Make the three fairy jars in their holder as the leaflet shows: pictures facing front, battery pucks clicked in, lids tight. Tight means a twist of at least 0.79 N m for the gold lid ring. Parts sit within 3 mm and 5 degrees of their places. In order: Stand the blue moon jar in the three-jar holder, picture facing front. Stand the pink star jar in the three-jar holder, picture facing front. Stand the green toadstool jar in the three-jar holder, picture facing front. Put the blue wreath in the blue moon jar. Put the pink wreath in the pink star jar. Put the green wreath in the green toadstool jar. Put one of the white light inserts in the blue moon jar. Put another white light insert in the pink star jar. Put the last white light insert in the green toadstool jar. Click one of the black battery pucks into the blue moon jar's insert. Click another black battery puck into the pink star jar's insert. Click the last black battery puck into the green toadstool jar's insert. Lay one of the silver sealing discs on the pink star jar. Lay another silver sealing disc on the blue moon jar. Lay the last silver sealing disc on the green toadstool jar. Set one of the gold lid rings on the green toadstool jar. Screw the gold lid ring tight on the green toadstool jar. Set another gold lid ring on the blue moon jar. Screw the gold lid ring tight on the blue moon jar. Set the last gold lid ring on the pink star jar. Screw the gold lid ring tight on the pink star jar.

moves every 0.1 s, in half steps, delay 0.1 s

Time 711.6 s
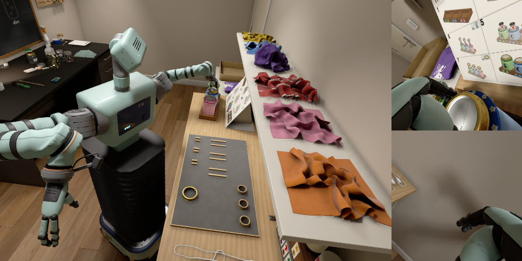C537 R430633325500600500490500400081t513490603i518589604m503590605e359603357 L546676604500600500446499416081t513509604i518413605m503413605e460653587

L502496501500442500500
L500498500500468500500
hold
hold
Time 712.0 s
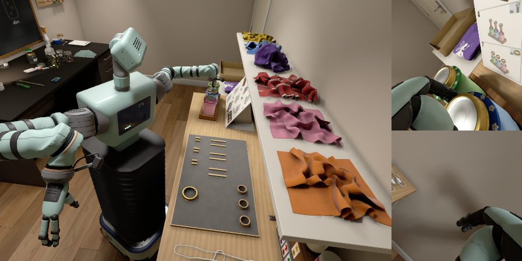C537 R431633325500600500490500400081t513490603i518589604m503590605e359603357 L546676605500600500480500402081t513509604i518413605m503413605e467645589

hold
Lt500492500i500505500m500506500
Lt500487500i500511500m500512500
Lt500487500i500511500m500513500
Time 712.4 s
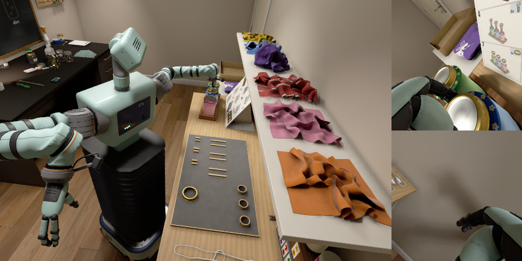C537 R430633325500600500490500400081t513490603i518589604m503590605e359603357 L546676605500600500479500402076t513505604i517416606m503416605e467645589

Lt500498500i500510499m500511500
Lt500491501i500503501m500501500
Lt500482501i500508501m501502500
Lt501473500i500511502m501504500
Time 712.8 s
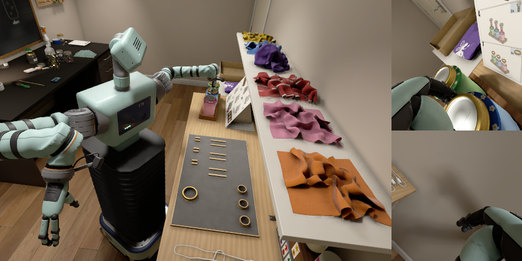C537 R430633326500600500490500400081t513490603i518589604m503590605e359603357 L546676605500600500479500402068t513502604i518422605m503422605e467645589

Lt501475500i500512501m500506500
L500496500500512500500t501475499i499516501m500509500
L499498502500536500500i499516500
L499498502500546500500
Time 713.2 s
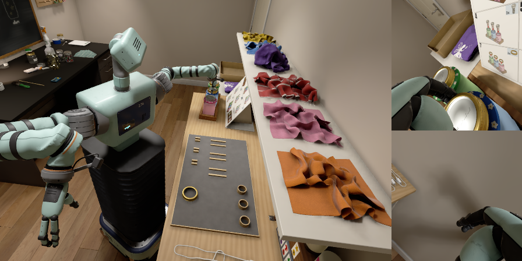C537 R430633325500600500490500400081t513490603i518589604m503590605e359603357 L546676604500600500472500404066t513499605i518421606m503421605e467646589

L500498500500542500500t500475498
L500496500500538500500
L500498500500536500500
L498498499498534499500
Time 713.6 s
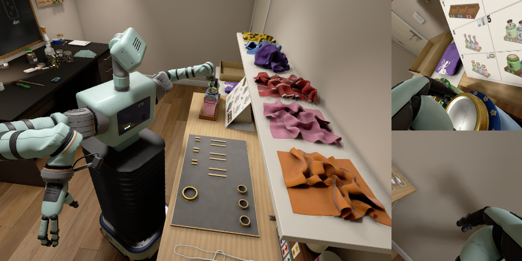C537 R430633325500600500490500400081t513490603i518589604m503590605e359603357 L546676605499600500443500418066t514500604i517421605m503421605e461652587

L498496499498534499500
L498498499500550500500
L498498499500578500500e487530487
L498498499500596500500
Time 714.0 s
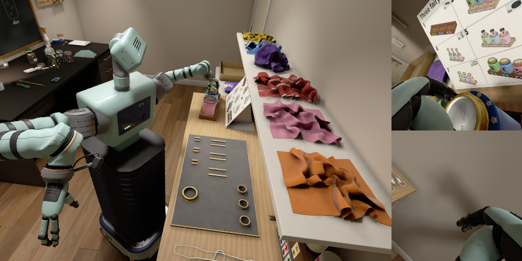C537 R430633325500600500490500400081t513490603i518589604m503590605e359603357 L546676604499600500418499443066t514499604i517421605m503421605e458655585

L498498499500602500500t498475498e511514496
L498498499500594500500
L500498500501576498500
L500496500501548498500
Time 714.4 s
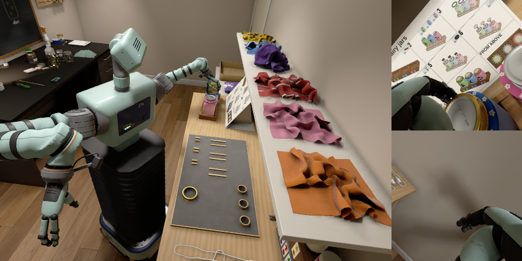C537 R430633325500600500490500400081t513490603i518589604m503590605e360604357 L545676604500600499401500510066t513500604i517421605m503421605e459659584

L500496500500520500500
hold
hold
L498498499502510501500t500470497i499519500m501510499
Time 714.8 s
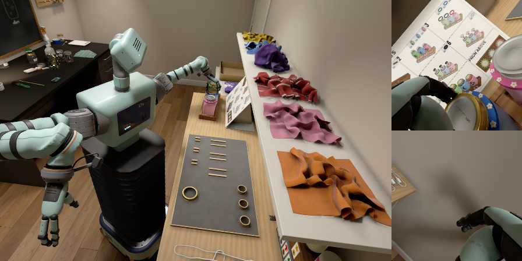C537 R430633325500600500490500400081t513490603i518589604m503590605e360604357 L545676604500600499403500525066t513500604i518421605m503421605e462658585

L498500499502518501500t502455491i499529498m501516498
L500500500500518500500t503451488i499533496m501518497
L500502500500518500500t503449486i499534495m501519497
L500502500500518500500
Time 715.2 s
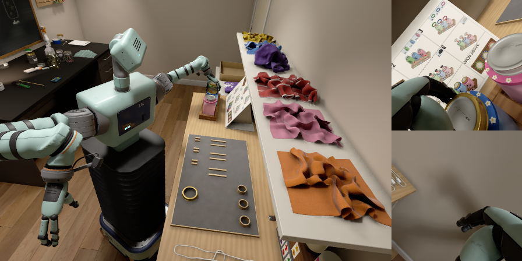C537 R430633325500600500490500400081t513490603i518589604m503590605e360604357 L545677604500600500407500536064t514499604i517422605m502422605e463657585

L501500498500518500500t500450486
L501500498500516500500
L498502499500516500500
L500502497500516500500
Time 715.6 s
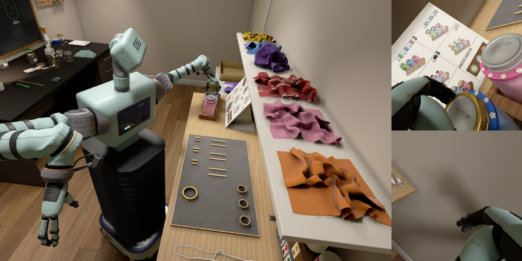C537 R430633326500600500490500400081t513490603i518589604m503590605e360604357 L545677604500600500411500546064t517499604i515422605m501422605e466656586

L500500497502516501500t496450486i502534495
L500500497500514500500
L500502497500510500500t493450486
L500500497500508500500
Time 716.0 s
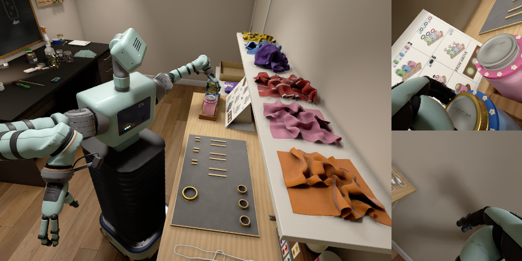C537 R430633326500600500490500400081t513490603i518589604m503590605e360604357 L545677605500600500415500553064t519498604i516422605m501423605e467655586

L500500497500508500500
L501498498500500500500t491450486m504518498
hold
hold
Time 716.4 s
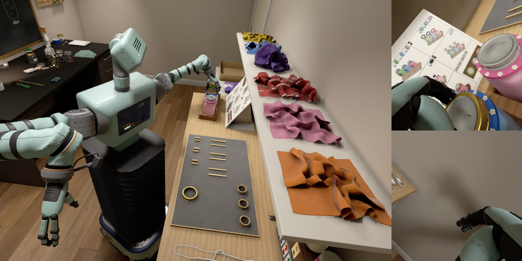C537 R430633325500600500490500400081t513490603i518589604m503590605e360604357 L545677605500600500415500552064t518499604i516422605m502422605e467655586

L500498497t490450485
hold
Lt494457491i501528498m502515498
Lt495484500i501511501m501506500
Lt502500500i499500500m499500500
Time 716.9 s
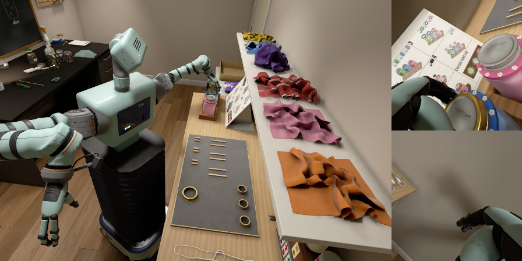C537 R430633325500600500490500400081t513490603i518589604m503590605e360604357 L545677604500600500415500552064t515499604i517422605m502422605e467655586

Lt502501500i499499500m500499500
Lt502501500i499498500m500498500
Lt501501500i500498500m500498500
Lt500504500i500495500m500495500
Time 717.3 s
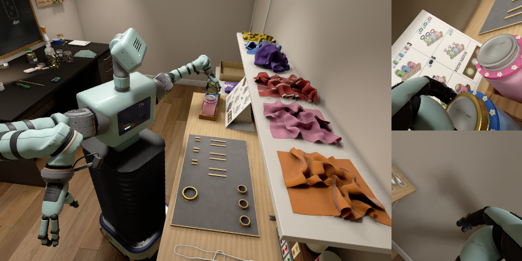C537 R430633325500600500490500400081t513490603i518589604m503590605e360604357 L546677604500600500416500554070t517503604i516419605m502420605e467655586

Lt498510499i501492499m501490500
Lt496507499m501493500
Lt496503500i501497500m501497500
Li501501501m501500500
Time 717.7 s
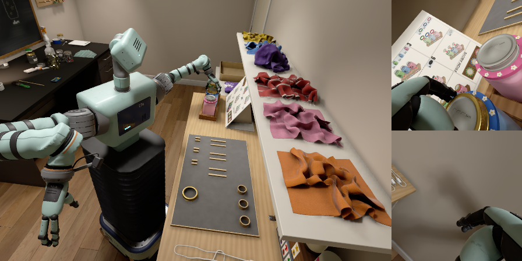C537 R430633325500600500490500400081t513490603i518589604m503590605e360604357 L546677604500600500416500554081t515510603i517411604m503412605e467655586

L499496502500494500500
L497494500500488500500
L498494499500490500500
Lt500499500
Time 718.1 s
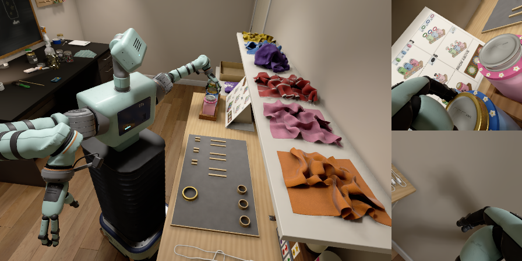C537 R430633325500600500490500400081t513490603i518589604m503590605e360604357 L545676604500600500413500549081t513509604i518415605m503412605e466655586

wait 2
L500496500
L498494499500498500500
L498494499500488500500
L498496499500474500500
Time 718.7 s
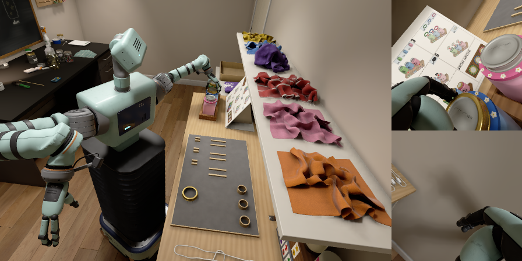C537 R430633325500600500490500400081t513490603i518589604m503590605e360604357 L545676604500600500412500548081t513508604i518415606m503412605e466655586

L498498499500462500500
L498500499500454500500
L500500500500458500500
L500498500500470500500e487510494
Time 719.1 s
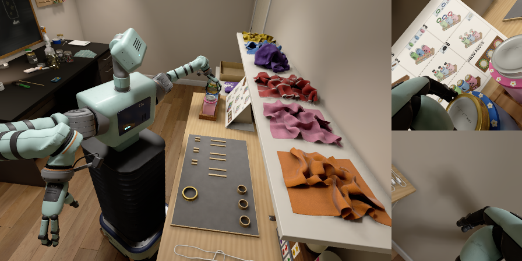C537 R430633325500600500490500400081t513490603i518589604m503590605e360604357 L545676604500600500403500523081t513508604i518415605m503412605e461656585

L498498499500484500500
hold
hold
hold
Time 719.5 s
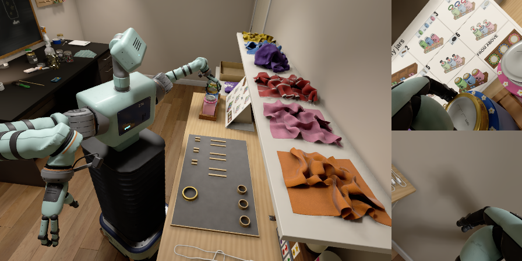C537 R430633325500600500490500400081t513490603i518589604m503590605e359603357 L545676604500600500400500508081t513508604i518415605m503412605e459657585

L500496500t499491501i500503500m500505500
Lt499486501i500509500m500511500
Lt500486501i500509500m500512500
Lt500498500i500495499m500512500
Lt500491501i500500501m500501500
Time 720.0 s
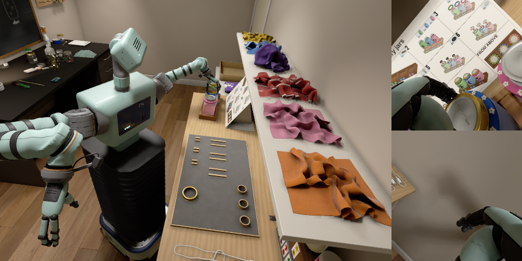C537 R430633325500600500490500400081t513490603i518589604m503590605e360603357 L545676604500600500400500509068t513501604i518420606m503420605e459657585

Lt501471499i499514502m500506500
Lt503453491i499530501m500512499
Lt503450488i499530499m500516498
L501498498500502500500t503451487i499529499m501518498
L501500498500508500500
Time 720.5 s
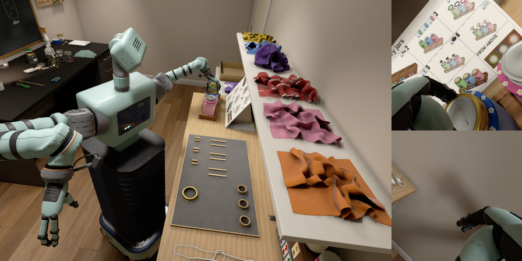C537 R430633325500600500490500400081t513490603i518589604m503590605e360603357 L545676604500600500400500509065t513498605i518421607m503421605e459657585

L500502500501512498500
L500502500501512498500
L501502498498514499500
L501502498498516499500
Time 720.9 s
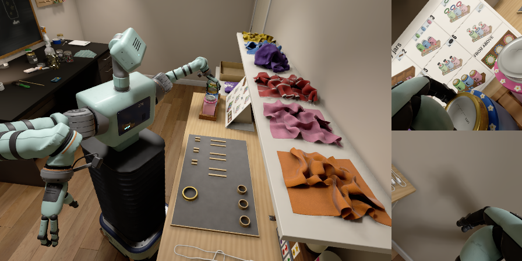C537 R430633325500600500490500400081t513490603i518589604m503590605e360603357 L545676604500600500401500515064t516498605i517420607m502421605e460657585

L501502498500514500500t498452487
L501502498500510500500
L501502496500508500500t494452487
L501502496500508500500
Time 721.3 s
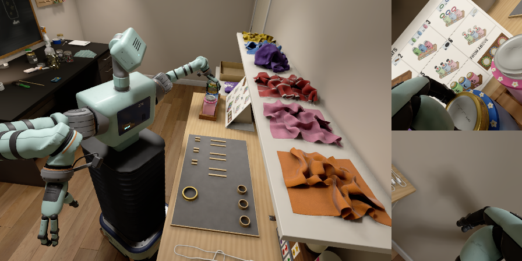C537 R430633326500600500490500400081t513490603i518589604m503590605e360603357 L545677605500600500402500522064t519497605i516420606m501422605e461657585

L500498500500500500500t492452487i502530499
hold
L501498498
Lt491452487m503517498
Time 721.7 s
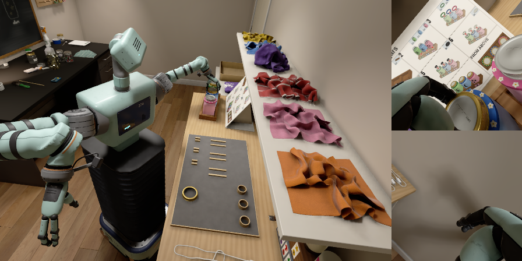C537 R430633325500600500490500400081t513490603i518589604m503590605e359603357 L545676605499600500402499521064t518498605i516420606m501421605e461656585

hold
Lt490452487m504517498
L501500498500506500500
L501502498500508500500t489452486
L501502498500512500500
L501502498500514500500t488452486i502529499
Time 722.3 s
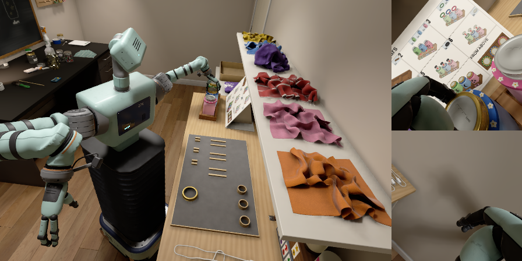C537 R430633325500600500490500400081t513490603i518589604m503590605e359603357 L545676605499600500402499521064t518498605i516420606m502421605e461656585

L501502498500516500500
L501502498500516500500t486451486
L501502498500514500500
L501502498500514500500
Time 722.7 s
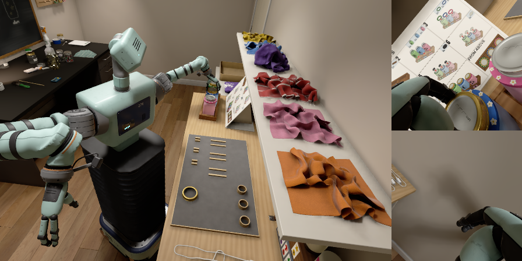C537 R430633325500600500490500400081t513490603i518589604m503590605e360603357 L545677605500600500403499526064t519498605i516420606m502422605e462656585

hold
L501502498500512500500
L500498500500500500500
hold
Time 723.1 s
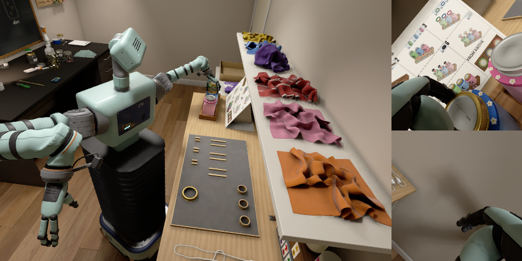C537 R430633325500600500490500400081t513490603i518589604m503590605e360603357 L545676605500600500404499527064t519498605i516420606m502422605e462656585

hold
hold
hold
L503498500500502500500t493461493i502521501m503513499
L503496500500496500500t495490500i501506501m501504500
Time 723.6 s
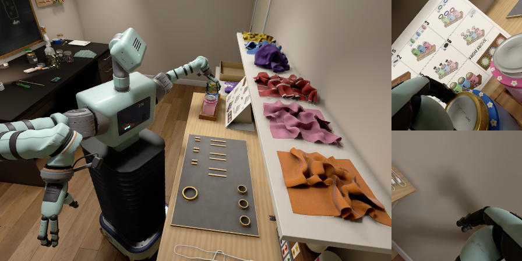C537 R430633325500600500490500400081t513490603i518589604m503590605e359603357 L545676605499600500403499524064t518498605i517420606m502421605e461656585

L500494500500492500500t500501500i500499500m500499500
L500494500498492499500t500501500i499499500m499499500
L501494498498494499500t501501500i499498500m499498500
L500496497500496500500t500501500i499498500m500497500
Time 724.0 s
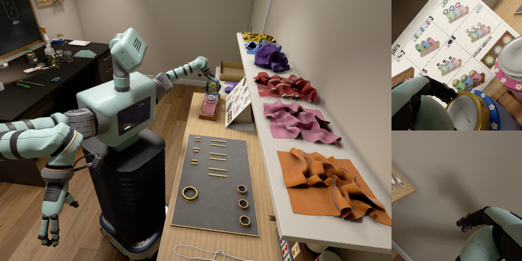C537 R430633325500600500490500400081t513490603i518589604m503590605e359603357 L546676605500600500401499516069t518501604i518418606m503420605e460656585

L498498499500496500500t499505500i500496499m500494500
L498500499500496500500t497510498i500496499m501493500
Lt497507499i501495499m501496500
Lt497503500m501498500
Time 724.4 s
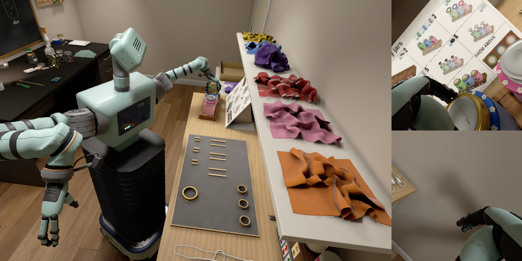C537 R430633325500600500490500400081t513490603i518589604m503590605e359603357 L546676605500600500401500512079t517506604i517415606m502415605e459656585

hold
hold
Lt499498501i500502501m500502500
Lt499493501i500507500m500508500
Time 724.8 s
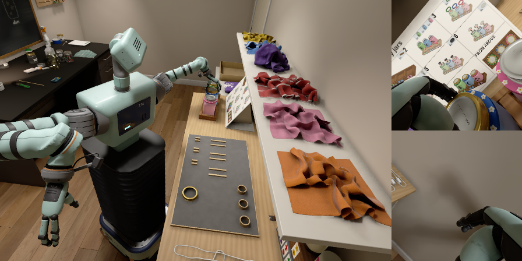C537 R430633325500600500490500400081t513490603i518589604m503590605e359603357 L545676605500600500401500512081t514510604i518413605m503413605e459656585

Lt499488501i500511500m500511500
Lt499487500i500510499m500511499
Lt500489500i500497500m500506500
Lt500489501i500507501m500503500
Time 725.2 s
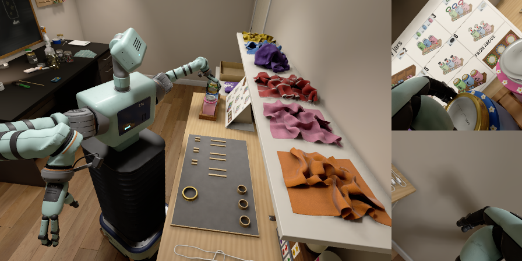C537 R430633325500600500490500400081t513490603i518589604m503590605e359603357 L546677604500600500401500512068t513502605i518421605m503421605e459656585

Lt500475501i499517501m500507500
Lt501464497i499525499m501513499
L500496500500498500500t501464497
L500494500500492500500t501464495i499524498m501514498
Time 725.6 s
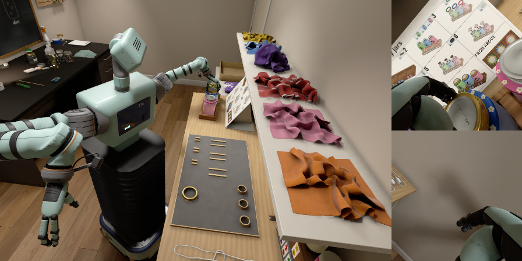C537 R430633325500600500490500400081t513490603i518589604m503590605e359603357 L545676604500600500401500512066t513499605i518421606m503421605e459656585

L500492500501486498500
L500490500501480498500
L498488499500474500500
L500490497500470500500t504463496i499523499
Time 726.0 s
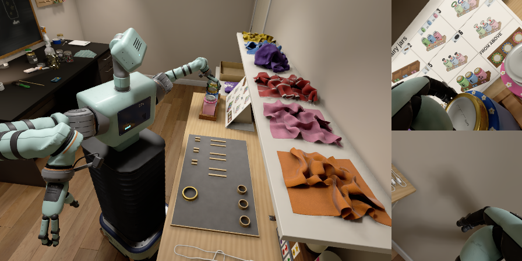C537 R430633326500600500490500400081t513490603i518589604m503590605e359603357 L546676605500600500400500502065t512500605i518422605m504422605e458656585

L500490497498470499500e491502498
L498492499500476500500e494504498
L498494499500484500500e494496501
L498494499500492500500
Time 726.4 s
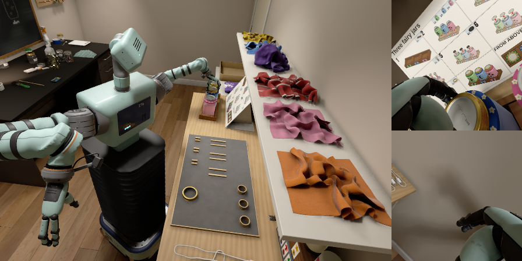C537 R430633325500600500490500400081t513490603i518589604m503590605e360604357 L546675605500600500402500481065t513500605i519422605m504422605e456656585

hold
hold
L499498502
L499500502
